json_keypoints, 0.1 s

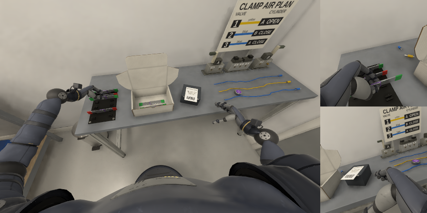R 402 -360 928, 46 68 -57, 88 -44 18, 96, tips 15 -12 123, 21 106 124, 4 106 125, -13 107 122, -28 104 102. L 612 300 916, 6 -53 -84, -100 -5 -4, 1, tips 15 -38 124, 24 -54 126, 6 -54 125, -10 -41 59, -21 -40 53. Camera 122 -9 1435, 58 -7 -81, -12 -99 0
{"right": {"points": [346.7, -441.1, 996.2, 351.2, -333.7, 917.4, 453.0, -385.3, 938.2], "thumb": [14.9, -12.0, 123.1], "index": [21.1, 105.6, 124.2], "middle": [3.9, 106.3, 125.3], "ring": [-12.6, 106.7, 121.6], "little": [-28.1, 104.4, 102.2]}, "left": {"points": [605.7, 364.2, 1016.9, 602.0, 299.7, 915.2, 622.8, 300.7, 916.0], "thumb": [15.1, -38.1, 123.9], "index": [24.0, -53.7, 125.6], "middle": [5.9, -54.1, 125.0], "ring": [-9.8, -40.8, 58.5], "little": [-21.4, -39.7, 53.3]}}

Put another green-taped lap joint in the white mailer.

{"right": {"points": [346.6, -441.3, 996.0, 351.4, -333.9, 917.2, 453.0, -385.7, 938.1]}, "left": {"points": [596.8, 327.8, 1043.9, 584.8, 261.6, 944.0, 604.8, 262.0, 943.4], "thumb": [17.2, -58.5, 115.8], "index": [21.4, -42.9, 121.6], "middle": [5.3, -44.8, 120.4], "ring": [-9.9, -41.3, 57.5], "little": [-21.1, -40.1, 52.3]}}
